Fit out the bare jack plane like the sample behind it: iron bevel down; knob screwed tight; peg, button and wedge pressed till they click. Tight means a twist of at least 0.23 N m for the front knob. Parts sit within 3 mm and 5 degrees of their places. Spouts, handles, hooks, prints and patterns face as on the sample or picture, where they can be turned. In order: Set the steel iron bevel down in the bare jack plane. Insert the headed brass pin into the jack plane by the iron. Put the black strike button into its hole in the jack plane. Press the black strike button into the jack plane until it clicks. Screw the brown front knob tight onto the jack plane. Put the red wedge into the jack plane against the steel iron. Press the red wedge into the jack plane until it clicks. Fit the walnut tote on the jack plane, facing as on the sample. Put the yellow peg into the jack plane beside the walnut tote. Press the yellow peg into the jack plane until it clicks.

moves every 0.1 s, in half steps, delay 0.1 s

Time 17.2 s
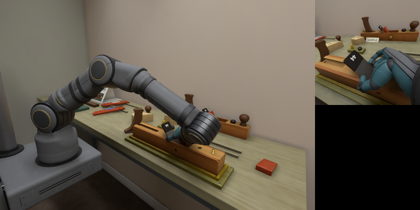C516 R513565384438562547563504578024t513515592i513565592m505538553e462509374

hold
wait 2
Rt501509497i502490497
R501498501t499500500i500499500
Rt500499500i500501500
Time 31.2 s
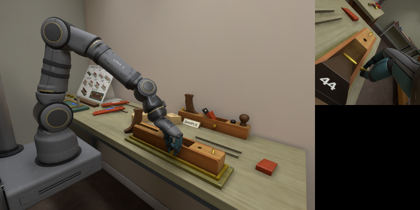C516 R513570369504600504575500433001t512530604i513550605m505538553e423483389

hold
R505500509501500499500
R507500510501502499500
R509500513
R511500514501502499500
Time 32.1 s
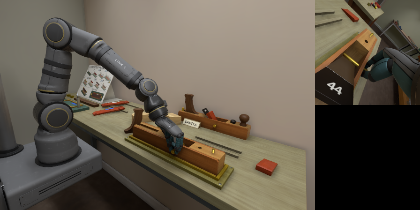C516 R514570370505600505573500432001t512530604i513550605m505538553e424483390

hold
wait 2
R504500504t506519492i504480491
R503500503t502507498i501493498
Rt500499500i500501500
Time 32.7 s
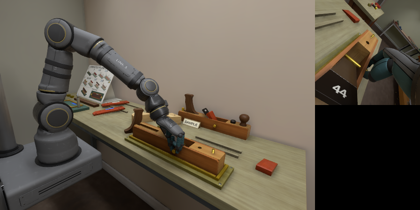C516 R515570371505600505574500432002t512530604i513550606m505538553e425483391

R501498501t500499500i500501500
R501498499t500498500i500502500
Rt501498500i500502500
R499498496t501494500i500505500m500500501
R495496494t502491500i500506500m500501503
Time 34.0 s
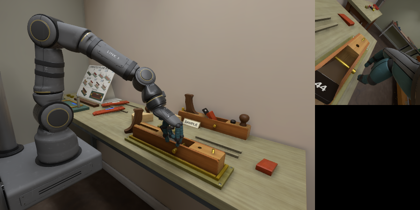C516 R512561368505600505574500432016t513520604i513559606m506537562e418482383

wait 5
R501500501
hold
hold
Rt500499501i500501500
Rt500493501i500509501m499500508
Rt500482502i500519501m498507527
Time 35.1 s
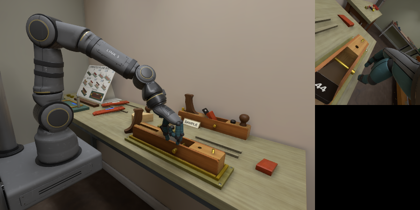C516 R512560368505600505574500432018t512518605i513561606m505537564e417482383

Rt500474499i503525499m497531540
Rt500476497i502520497m498551533
Ri505512497m500540518
Rm501525502
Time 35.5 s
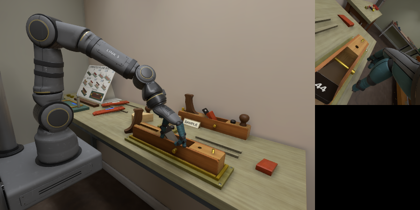C516 R512560368505600505574500432071t512494604i515585605m502571605e417482383

R501500501m501512499
hold
Ri500501500m500504500
R503496506500496500500t500511501i500490501m500491500
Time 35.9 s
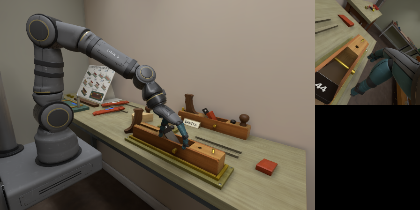C516 R512560368505600505574500432081t512490603i518589604m504589605e417482383

R504488516501490501500t500516501i500484501m500487500
R505476528500478503500t500516501i500485501m500487500
R506462544499466501500t500513500i500488500m500488500
R507452562499452501500t500513500i500487500m500488500
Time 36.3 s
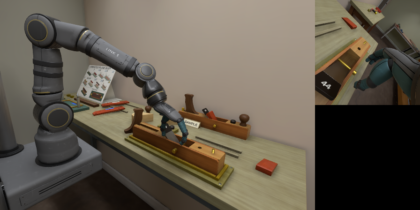C516 R513558371504600506578500438058t512505604i518574605m504577605e416482382

R507444581499440501500t500506500m500488500
R510448601497428503500t500505500i500495500m500495500
R511462616496416501500t500503500i500498500m500495500
R514488629496408501500
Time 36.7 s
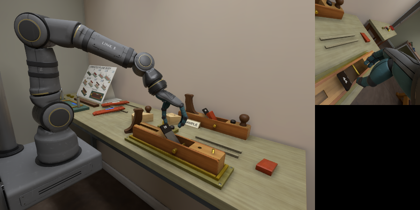C516 R514549384501600505594500467038t512513604i518563605m504565605e413482378

R513518636497402500500i500497500m500499500
R513542636497404500500t501511498i500492498m500497499
R512552626496410498500t500502500i500498500m500499500
R512558618497418497500t501510498i500495499m500496499
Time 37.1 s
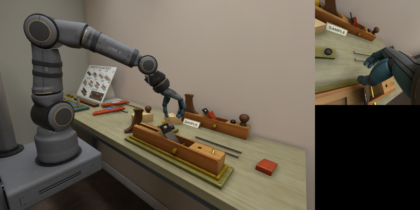C516 R515552405498600503598501519028t513519604i518558604m504562605e416482382

R514560608499422496500t500496501i500505501m500500501
R512564601500428497500
R510560587500436497500m500502501
R508554572499446499500
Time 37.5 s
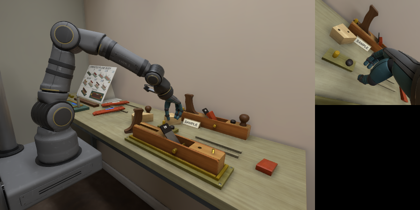C516 R517561423499600500581501558030t513518604i518561605m504561605e425484397

R505540553500460500500
R503528535500472500500
hold
hold
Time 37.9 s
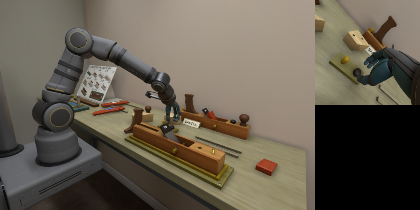C516 R518568432500600499566501575033t513517604i518562605m504562605e432488403

R501502501
hold
hold
R500502500
R500510500
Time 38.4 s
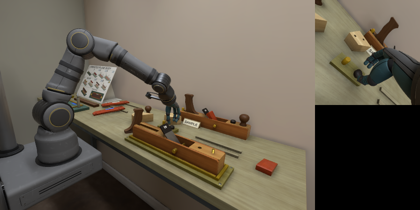C516 R518568432500600500565500576033t513517604i518562605m504562605e433488404

R500522497
R501530499
R501532499501500499500t500504500i500497500m500497500
R500528500t500506500i500495500m500495500
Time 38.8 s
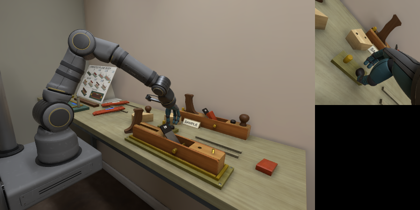C516 R518572432500600500565501576033t513517604i518562605m504562605e434489404

R500522500m500495500
R500514500t500505500i500495500m500495500
Rt500504500i500495500m500495500
Rt500504500i500495500m500495500
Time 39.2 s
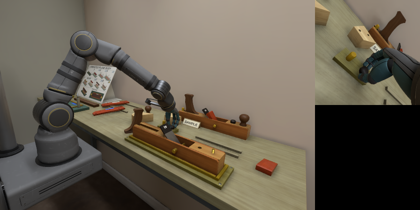C516 R518575432500600500565500576021t513523605i518557605m504556605e435490405

Rt500500499i500499500m500499500
Rt500506498i500497499m500498499
Rt501512497i499494498m500497498
Rt501516496i499491497m500495498
hold
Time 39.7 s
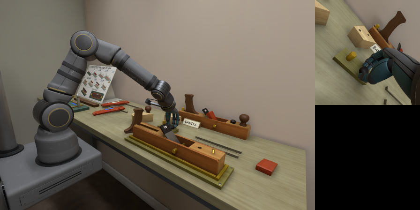C516 R518575432500600500565500576018t513524604i518554605m504555605e435490405

R501490501t500510497i500494498
R501474501
R503456492
R506446478m500496499e482490490
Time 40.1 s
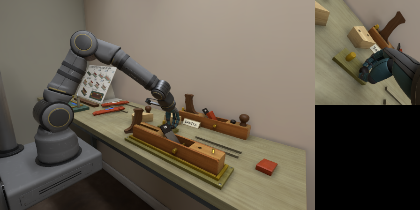C516 R518574432500600500565500576017t513524604i518554605m503555605e435489405

R513442452
R521442423
R526444396
R531450378
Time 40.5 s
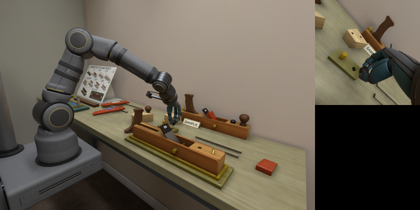C516 R519565426500600500565500576017t513525604i518554605m503555605e432488402

R531458369
R532470365499500501500
R534476364
R535482362
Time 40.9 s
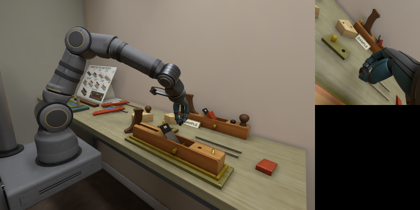C516 R524558406500600500565500576017t513525604i518554605m503555606e436488398

R534484364t501511497i499493498m501495498
R534486364t501513497i499492498
R532488371t501514496i499491498m501494498
R529492385m500494498e562542461
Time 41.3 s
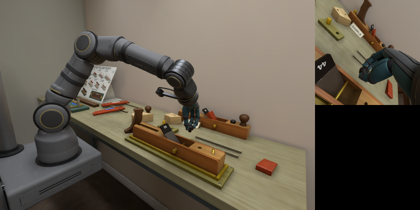C516 R530555384500600500565500576017t513525604i518554605m504555605e445492393

R523504413
R513522449
R506528478
R502522496t501510497i500494498m500496498
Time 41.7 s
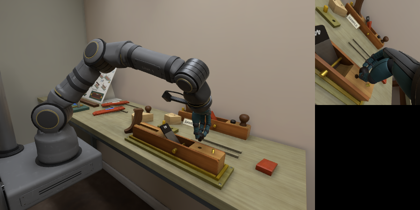C516 R534555368500600500565500576017t513525604i518554605m503555605e454498388

R500510500
hold
hold
hold
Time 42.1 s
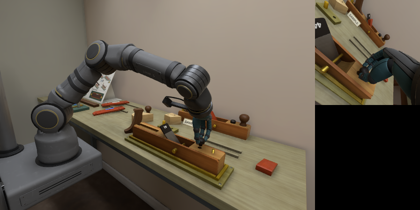C516 R534558367500600500565500576017t513524604i518554605m503555605e455499387

R499502501t502516495i499490497m501494498
R499506501t502521492i499487495m501492497
R497510503t502522492
R500512503i499486495
R500514503m500491497
